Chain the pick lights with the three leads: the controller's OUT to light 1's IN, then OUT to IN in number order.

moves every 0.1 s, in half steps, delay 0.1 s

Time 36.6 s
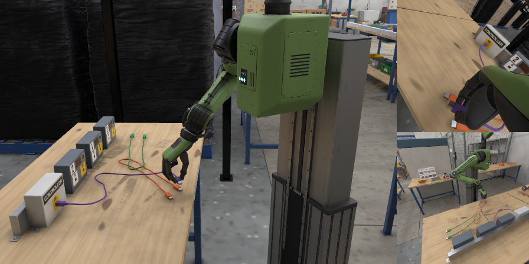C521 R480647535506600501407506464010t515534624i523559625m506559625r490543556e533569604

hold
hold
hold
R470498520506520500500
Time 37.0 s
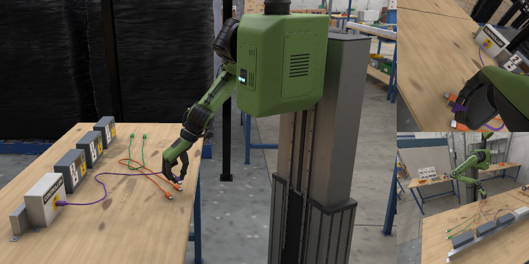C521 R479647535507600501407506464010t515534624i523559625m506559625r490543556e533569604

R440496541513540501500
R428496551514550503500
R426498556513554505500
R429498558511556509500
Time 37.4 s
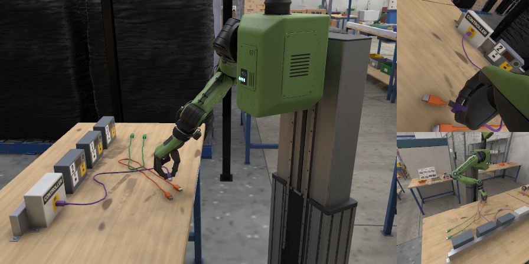C521 R468646544506600507401507492010t515534624i523559625m506559625r490543556e525572603

R432498557511554511500
R432498557508554512500
R431496559508554512500
R433496559506554513500
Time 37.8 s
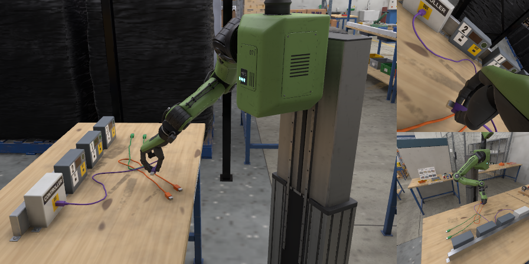C521 R455646555503599511404500528010t515534624i523559625m506559625r490543556e522577600

R435496560505554515500
R437494561505554515500
R439492560505554515500
R441492560502554516500
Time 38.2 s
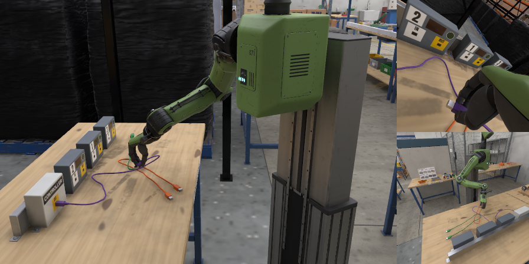C521 R439646569498599514427489568010t515534624i523559625m506559625r490543556e513586593

R444492559502552516500
R446492558500552515500
R447490556500552515500
R447488556500552517500
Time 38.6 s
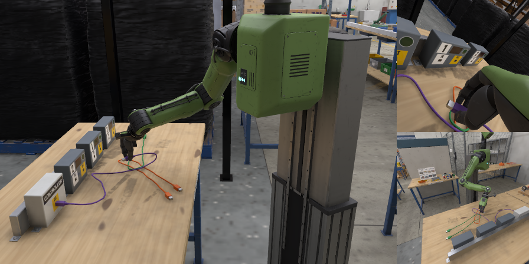C521 R427645581493598516461482590010t515534624i523559625m506559625r490543556e503590586

R447488556499552519500
R452504550495548513500
R462520536493540508500
R479518520494524504500
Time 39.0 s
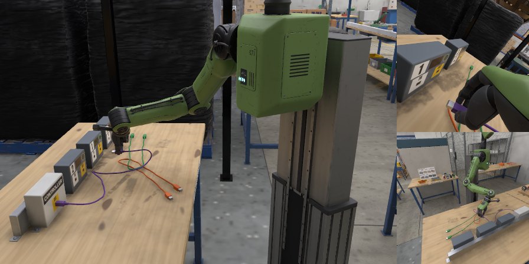C521 R416645592489598517499483599010t515534624i523559625m506559625r490543556e492592578

hold
hold
hold
hold
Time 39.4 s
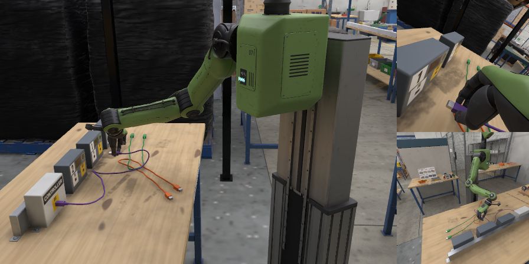C521 R414646594489598516506485599010t515534624i523559625m506559625r490543556e490593577

hold
R473510502495502496500
R451518504488504493500
R445516504487504495500
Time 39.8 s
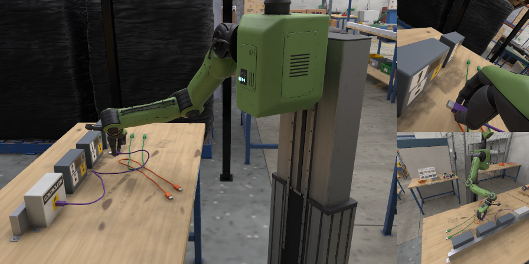C521 R411648594491599513506488599010t515534624i523559625m506559625r490543556e485592572

R454510503490502498500
R475504503494500500500
hold
hold
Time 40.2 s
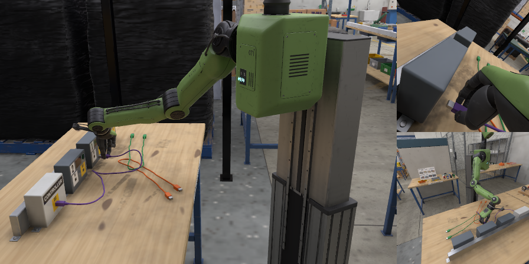C521 R403650595493600506507494600010t515534624i523559625m506559625r490543556e478591568

hold
hold
R489498500497500501500
R481498503
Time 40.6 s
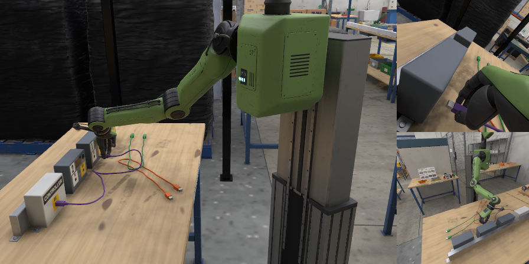C521 R403650595493600506507494600010t515534624i523559625m506559625r490543556e478591568

R481498503497500501500
R485500500497498501500
R487500499497498501500
R491500501
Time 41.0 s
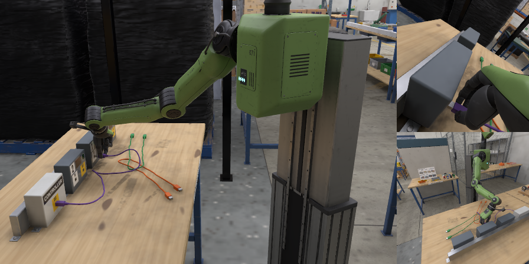C521 R399650595492600503507497600010t515534624i523559625m506559625r490543556e475589566

R491500501499500502500
R491500501499500502500
hold
hold
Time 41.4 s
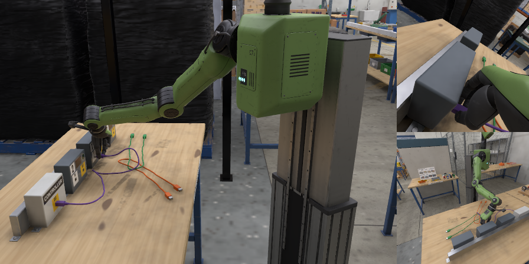C521 R398650595492600502507498600010t514534624i523559625m506559625r490543556e474589565

hold
R492498499499498502500
R488496497
R486496497
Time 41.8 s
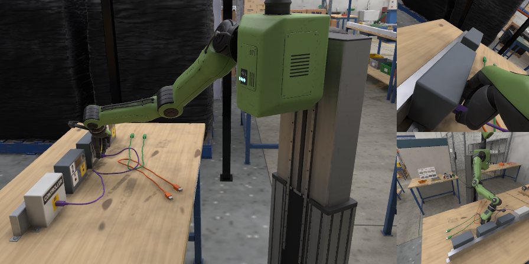C521 R397650596492600502506499600010t513534624i523559625m506559625r490543556e473589565

R484496496497500503500t504525490
hold
R487498495
R491498494499498502500
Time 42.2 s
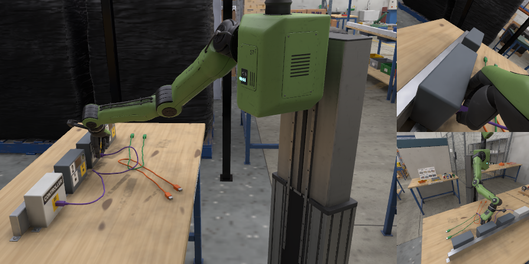C521 R396650596491600501507500600010t511534623i523559625m506560625r490543556e472588565

R491498494t507525490m499486494
hold
Rt505519493i499490496m500489495
R493498495t502507499i500496499m500496499
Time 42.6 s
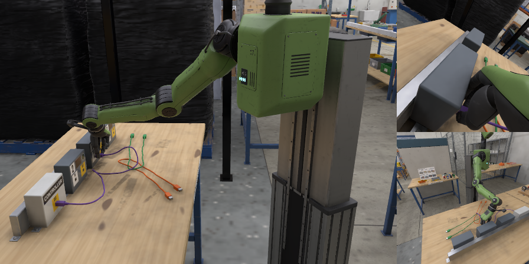C521 R396650596491600501506500600010t512534623i523559625m505560625r490543556e472588564

Rt500499500i500501500m500501500
R497500497t500498500i500502500m500502500
R501502498502500501500t500497500i499503500m500503500
R503502499500502500500t500496500i500504500m500504500
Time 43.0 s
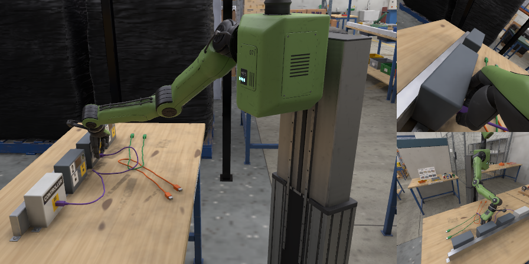C521 R396650595491600501506499600015t511532624i523562625m506562625r490543556e473588565

R504500500499504502500t502495500i500505500m500505500r500498504
R509502499500512504500r500499505
R515502500500520504500t503505501i501496500m500495500r500497510
R518502499501524507500t502505501i501495500m500495500
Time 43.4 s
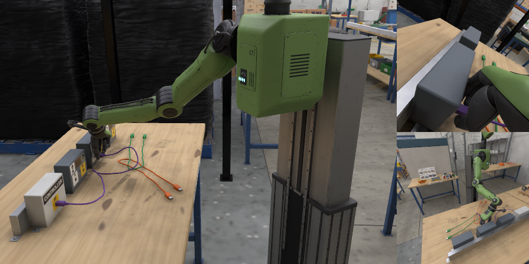C521 R397650595489599502512499599024t513527624i523566625m506567625r490542560e473588565

R516502498501524507500m500495500r500499505
R512502498500514504500t501506500i500495500m500494500
Ri500495500
Rt500501500i500495500m500494500
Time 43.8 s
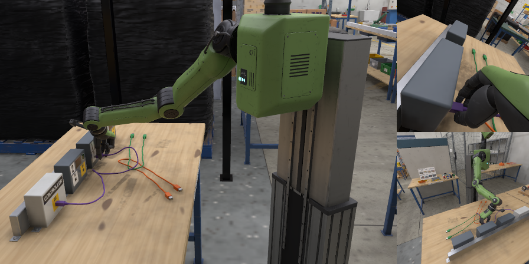C521 R400650595485599505525499597012t515533625i524560626m506560626r490540566e474589565

R501500498t501508498i499497499m500497498
Rt502519493i498493497m500493496r500500497
R499500497t503530488i497489495m500490494
R494498498499500502500t503531487i497485494m499486493r500500497
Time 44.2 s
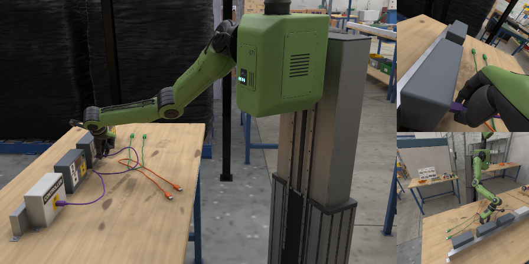C521 R400650595486599504525499597009t515535625i524559626m506558625r490540564e474589565

R490496498r500500497
R484496498497500503500r500500497
R480498496497498503500
R476496495496498505500r500501497
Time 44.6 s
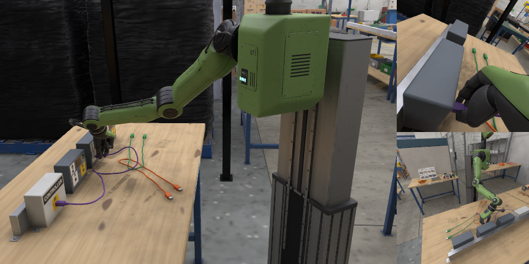C521 R399650595485599503526501597007t512536624i524559625m505558625r490540561e473589564

R472494495
R468494494497498507500
R464494492496496509500r500501497
R459492490
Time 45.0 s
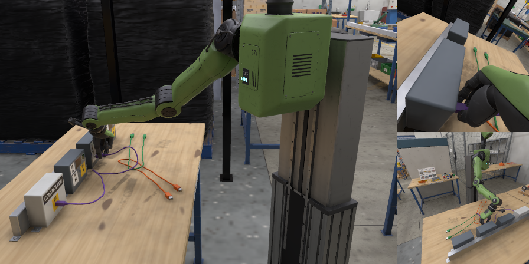C521 R398650595484599501526503596007t509538624i524560626m504560626r490542558e471588563

R457490489496494509500
R458490487
hold
hold
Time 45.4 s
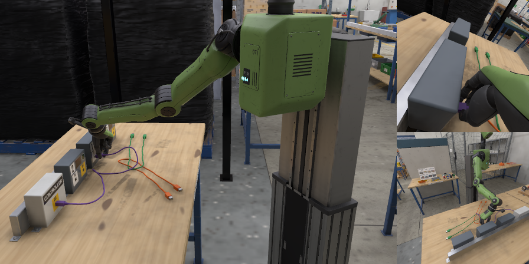C521 R398650595483599500526504596007t508539623i524561626m504562626r490542556e470587562

hold
R457490489
R455490488498494510500
hold
